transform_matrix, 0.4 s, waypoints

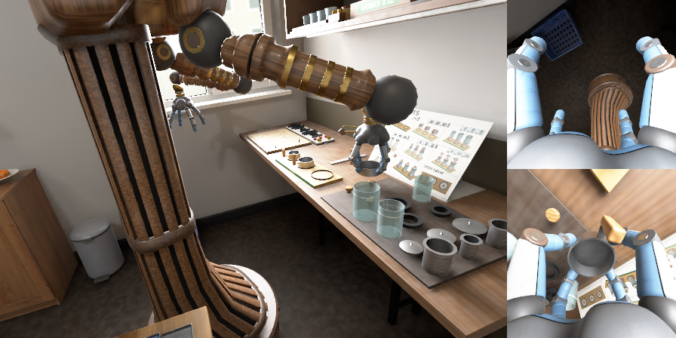R 691 -269 94, 1 0 -100, 98 -21 1, 83, tips 0 -52 178, 52 0 178, 1 51 178, -50 0 178. L 267 687 209, 0 0 -100, 100 7 0, 195, tips 0 110 179, 110 0 179, 0 -110 179, -110 0 179. Base. Camera -200 -908 570, 45 80 -39, 84 -52 -12
right matrix: 0.209 0.978 0.007 0.691 0.978 -0.209 -0.002 -0.269 -0.001 0.007 -1.000 0.094; gripper: 0.083; thumb: 0.000 -0.052 0.178; index: 0.052 0.000 0.178; middle: 0.001 0.051 0.178; ring: -0.050 0.000 0.178
left matrix: -0.075 0.997 0.000 0.267 0.997 0.075 0.004 0.687 0.004 0.000 -1.000 0.209; gripper: 0.195; thumb: 0.000 0.110 0.179; index: 0.110 0.000 0.179; middle: 0.000 -0.110 0.179; ring: -0.110 0.000 0.179
base: 0.000 0.000 0.000

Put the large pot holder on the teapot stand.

right matrix: -0.277 0.961 -0.002 0.659 0.961 0.277 0.003 -0.193 0.004 -0.001 -1.000 0.098; gripper: 0.068; thumb: 0.000 -0.039 0.174; index: 0.031 0.000 0.172; middle: 0.000 0.030 0.171; ring: -0.030 0.000 0.171
left matrix: -0.075 0.997 0.000 0.267 0.997 0.075 0.003 0.687 0.003 0.000 -1.000 0.209
